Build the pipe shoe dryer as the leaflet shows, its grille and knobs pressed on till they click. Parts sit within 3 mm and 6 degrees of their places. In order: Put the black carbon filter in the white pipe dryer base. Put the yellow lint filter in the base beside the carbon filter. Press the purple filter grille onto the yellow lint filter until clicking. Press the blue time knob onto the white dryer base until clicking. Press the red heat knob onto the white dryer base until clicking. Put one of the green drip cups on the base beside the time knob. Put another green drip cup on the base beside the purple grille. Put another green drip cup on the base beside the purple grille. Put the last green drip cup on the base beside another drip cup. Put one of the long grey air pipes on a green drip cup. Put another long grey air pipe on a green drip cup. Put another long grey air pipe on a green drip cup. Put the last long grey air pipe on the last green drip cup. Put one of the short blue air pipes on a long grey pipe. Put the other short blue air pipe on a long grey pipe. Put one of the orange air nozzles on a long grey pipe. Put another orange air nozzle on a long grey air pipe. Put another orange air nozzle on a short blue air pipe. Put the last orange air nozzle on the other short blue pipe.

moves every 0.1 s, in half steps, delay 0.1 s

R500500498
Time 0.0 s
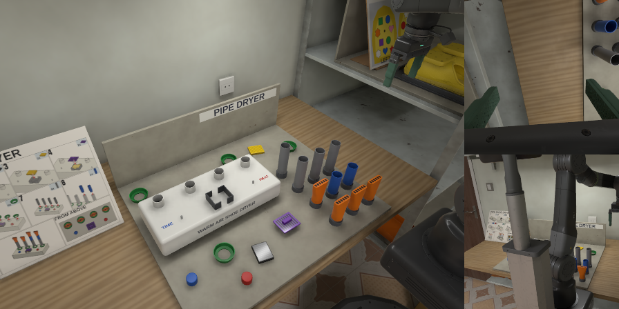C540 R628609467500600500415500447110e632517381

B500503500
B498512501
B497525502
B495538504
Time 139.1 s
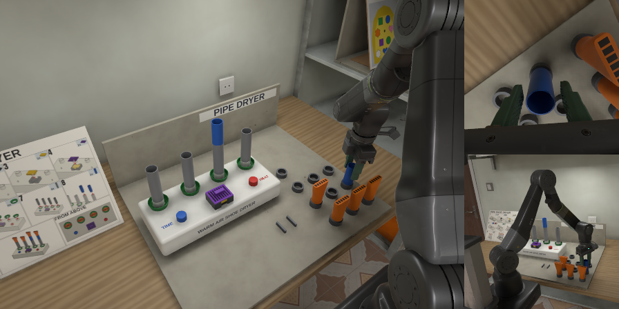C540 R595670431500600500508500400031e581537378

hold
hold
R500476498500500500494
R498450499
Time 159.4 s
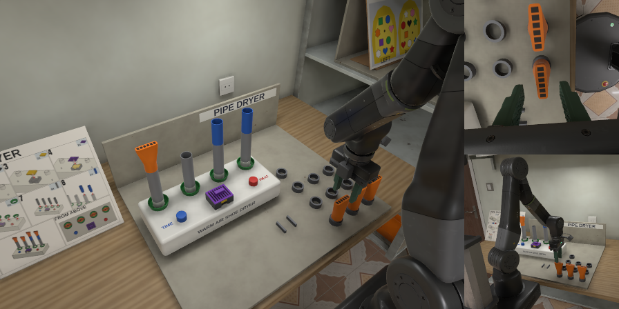C540 R577657394500600500557500418044e574520347

R500540498
R500538500
R500532500
R501524498
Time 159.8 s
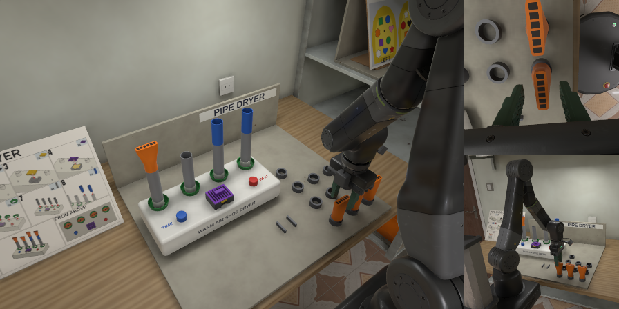C540 R577666394500600500557500418044e571524355

R501512498
hold
hold
R500500498500500500472
hold
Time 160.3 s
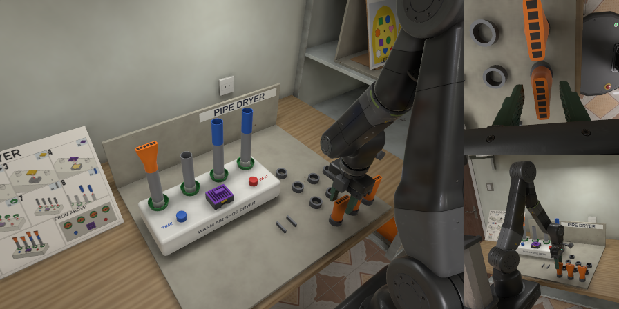C540 R577668394500600500557500418044e571525357

hold
hold
hold
hold
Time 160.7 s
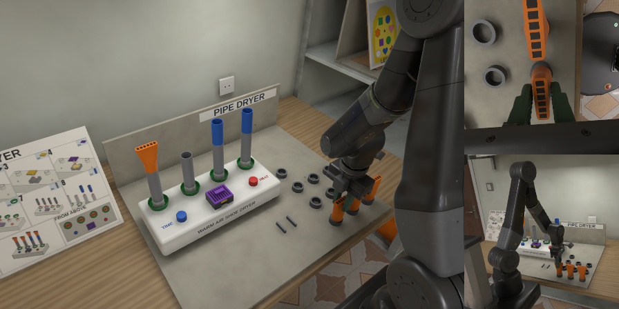C540 R577668394500600500557500418022e571525357

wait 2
R500476498
R500450498
R492428500
R480418501
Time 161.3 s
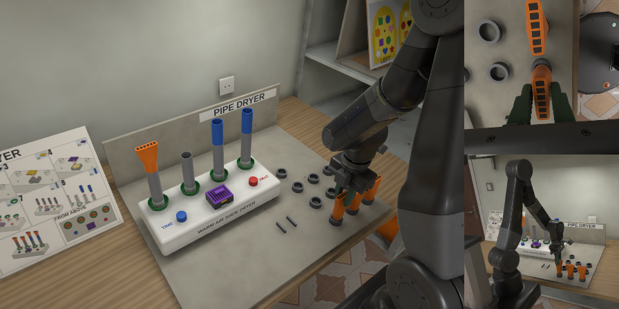C540 R577661394500600500557500418022e572522352

R458418504
R438428507
R420440511
R408450512500500502500
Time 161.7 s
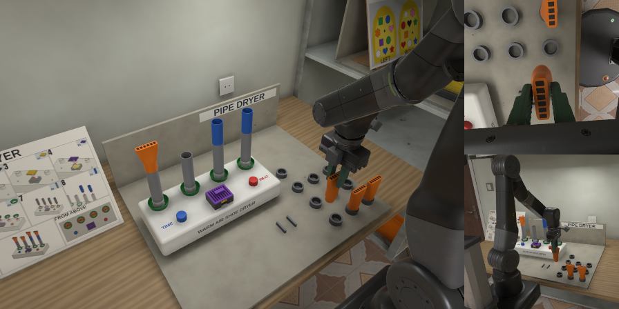C540 R564643396501600500557500418022e574517334

R402456513
R400460512
R400462512
R400462514
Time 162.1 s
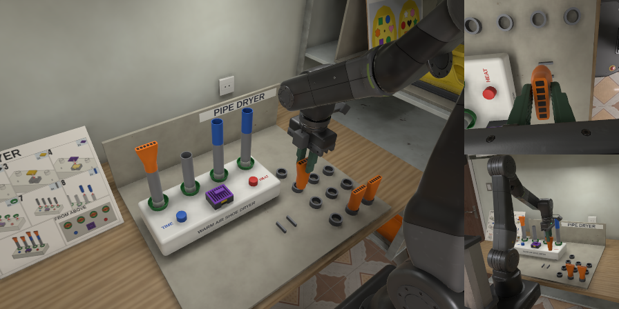C540 R542634399500600500557500418022e569517332

R400462514
R402462513
R402462511
R402462511
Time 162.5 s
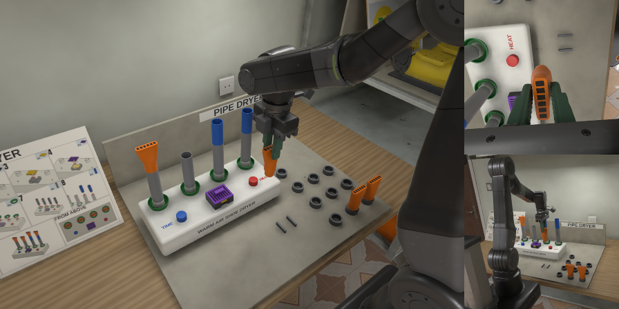C540 R520626402500600500557500418022e562519334

R402462513
R402462513
R402462511
R402462511
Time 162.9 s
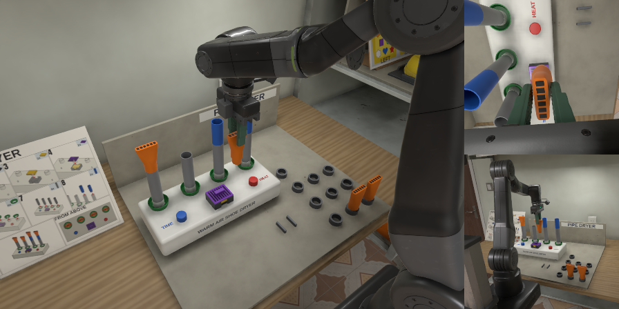C540 R498617405500600500557500418022e552523338

R402464513
R402468513
R412482511
R428498509
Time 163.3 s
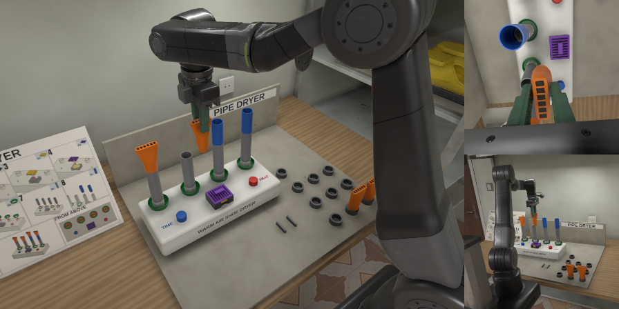C540 R477611408500600500557500418022e539529343

R454516505
R476524502
R492516500
hold
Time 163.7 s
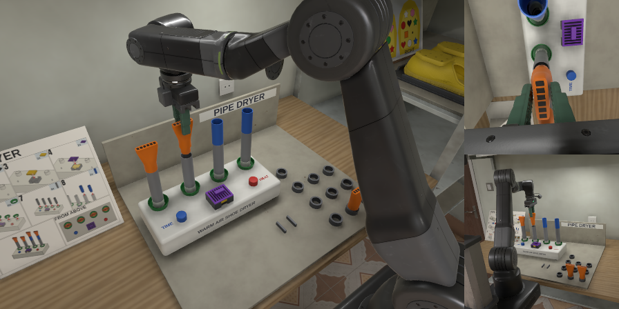C540 R469615408500600500557500418022e533533345

hold
R504498499
hold
hold
R504498499
R506498501
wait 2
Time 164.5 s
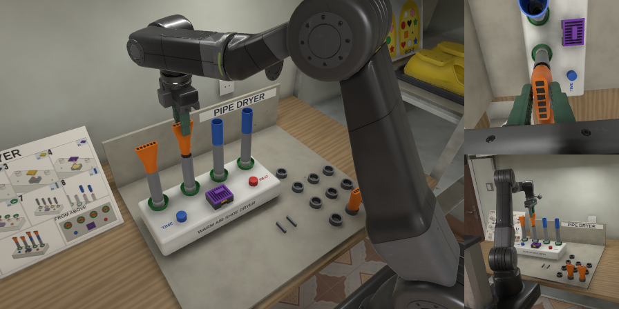C540 R470615409500600500557500418022e534533345

hold
R501500498
R501506498
R503510497
R504510499
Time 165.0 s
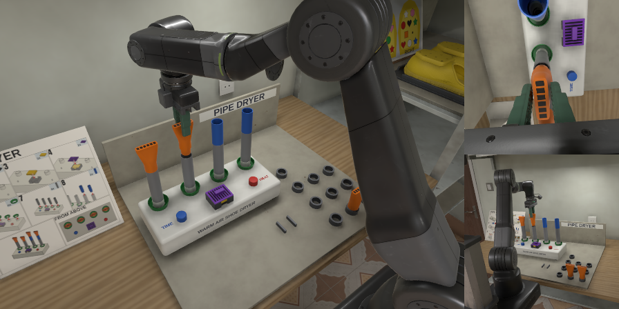C540 R470616409500600500557500418022e534533346

R502508500
R502508500
R502510500
R502510500
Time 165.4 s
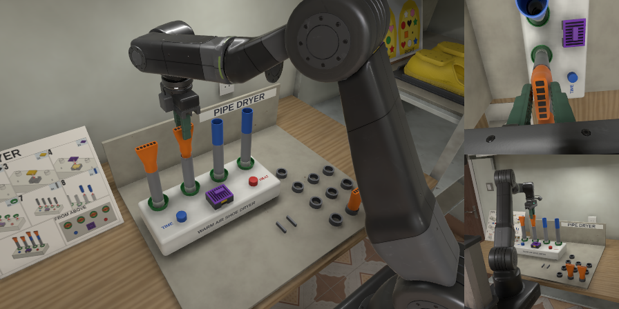C540 R470619409500600500557500418022e533533346

R504510499
R503510497
R501510498500500500514
R502506500
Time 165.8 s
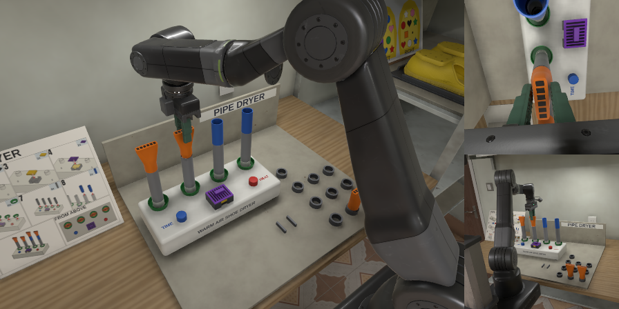C540 R470621408500600500557500418022e533534346

hold
hold
hold
hold
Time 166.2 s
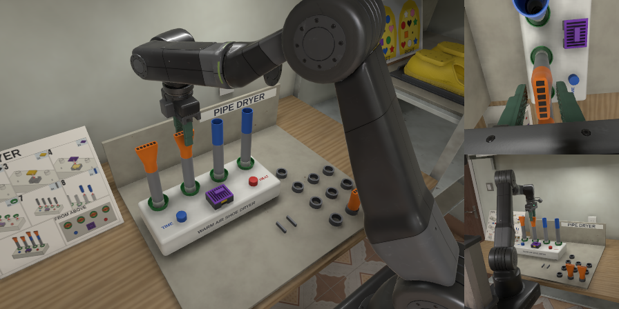C540 R470622409500600500557500418036e532534346

hold
hold
hold
R502476500
R504452499500500500508
